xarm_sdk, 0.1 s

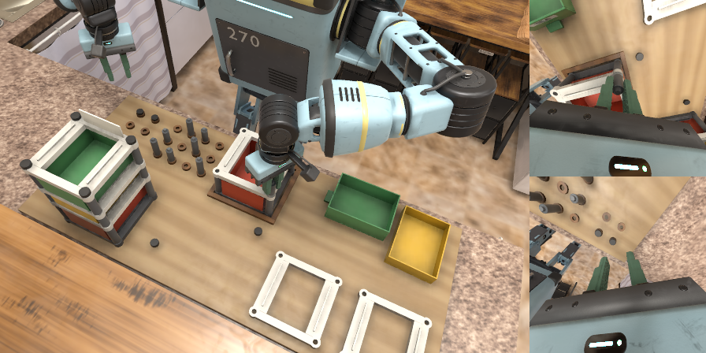R 333 -279 187, 0 0 -100, 72 -70 0, 31. L 432 194 148, 0 0 -100, 87 -48 0, 17. Base. Camera 851 343 845, -52 -21 -83, -44 90 5
right.set_servo_cartesian([333.4, -278.6, 186.6, 179.9, 0.2, 45.8])
right.set_gripper_position(237)
left.set_servo_cartesian([431.8, 193.6, 148.1, -179.8, -0.2, 61.0])
left.set_gripper_position(129)
base.move(0.0, 0.0, 0.0)

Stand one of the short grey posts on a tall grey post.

right.set_servo_cartesian([333.2, -278.6, 186.6, 179.9, 0.2, 45.8])
left.set_servo_cartesian([431.8, 193.6, 142.3, -179.8, -0.1, 61.0])
left.set_gripper_position(3)
base.move(0.2, 0.0, 0.0)
